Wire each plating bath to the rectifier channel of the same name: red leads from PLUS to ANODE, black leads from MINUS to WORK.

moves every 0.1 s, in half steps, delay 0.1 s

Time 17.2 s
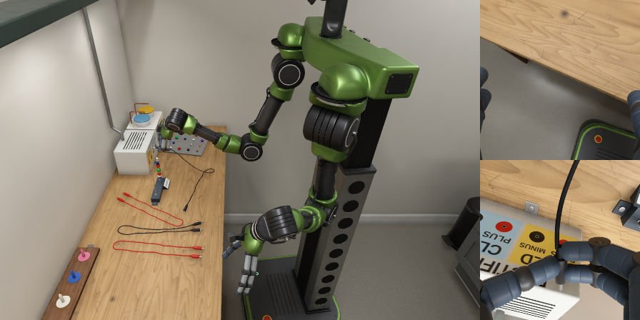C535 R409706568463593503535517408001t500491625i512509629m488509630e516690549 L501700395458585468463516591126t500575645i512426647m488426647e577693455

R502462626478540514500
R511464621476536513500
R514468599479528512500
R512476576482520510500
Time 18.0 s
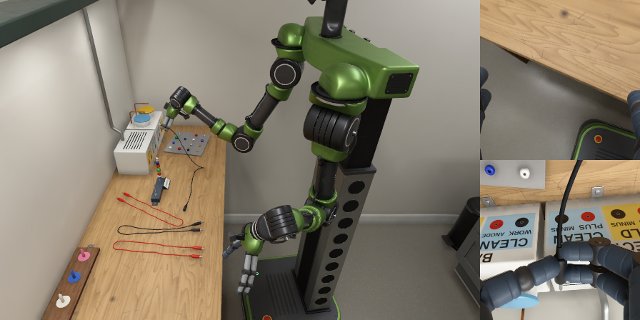C535 R409697598453588499503500400001t500491625i512509628m488509630e510687560 L501700395458585468463516591126t500575645i512426647m488426647e577693455

R503498499
hold
hold
hold
hold
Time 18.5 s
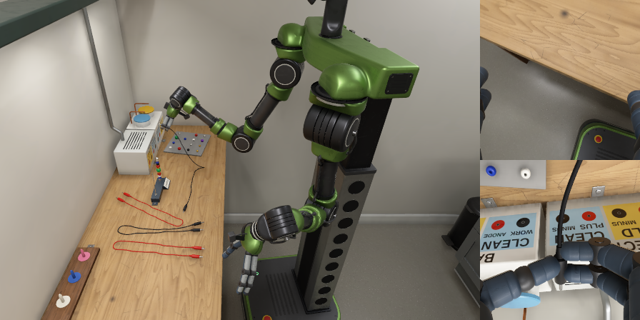C535 R409697598453588499502500400001t500491625i512509628m488509630e510687560 L501700395458585468463516591126t500575645i512426647m488426647e577693455

R501498498
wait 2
R503516497497496488500
R503538497494494475500
R503568497488488459500
R501586498482486448500
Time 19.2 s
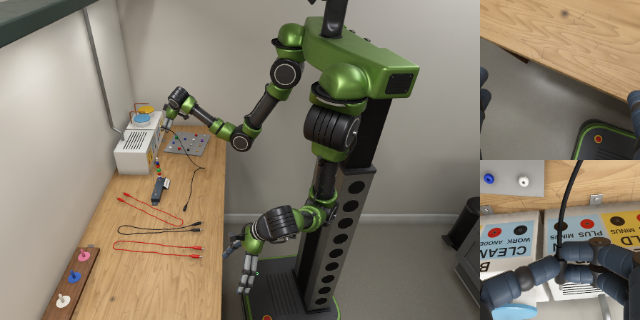C535 R409702598463593495505496400001t500491625i512509628m488509630e506685561 L501700395458585468463516591126t500575645i512426647m488426647e577693455

R499590497480486447500
R497582497480488451500
R496572498486492467500
R495564498
